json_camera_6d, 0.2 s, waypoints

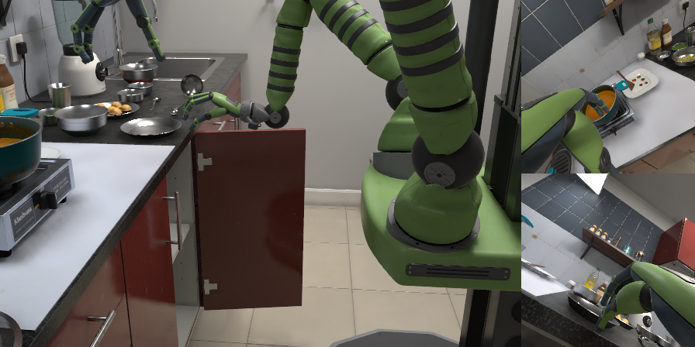R -204 -152 1658, -86 44 27, -51 -82 -28, 22, tips 15 23 147, 23 59 144, 6 60 144. L -253 -218 1048, 1 93 37, 99 3 -10, 118, tips 15 27 141, 23 -110 144, 6 -110 144. Camera 1363, -1 -93 -37
{"right": {"position": [-0.204, -0.152, 1.658], "rotation": [-0.095, 0.370, -0.924, -0.506, -0.817, -0.275], "gripper": 0.022, "thumb": [0.015, 0.023, 0.147], "index": [0.023, 0.059, 0.144], "middle": [0.006, 0.060, 0.144]}, "left": {"position": [-0.253, -0.218, 1.048], "rotation": [0.107, -0.367, 0.924, 0.994, 0.031, -0.102], "gripper": 0.118, "thumb": [0.015, 0.027, 0.141], "index": [0.023, -0.110, 0.144], "middle": [0.006, -0.110, 0.144]}}

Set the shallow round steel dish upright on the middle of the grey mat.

{"right": {"position": [-0.244, -0.147, 1.663], "rotation": [-0.095, 0.370, -0.924, -0.507, -0.817, -0.275], "gripper": 0.021, "thumb": [0.015, 0.022, 0.147], "index": [0.023, 0.060, 0.144], "middle": [0.006, 0.059, 0.144]}, "left": {"position": [-0.253, -0.218, 1.048], "rotation": [0.106, -0.367, 0.924, 0.994, 0.031, -0.102], "gripper": 0.118, "thumb": [0.015, 0.027, 0.141], "index": [0.023, -0.110, 0.144], "middle": [0.006, -0.110, 0.144]}}
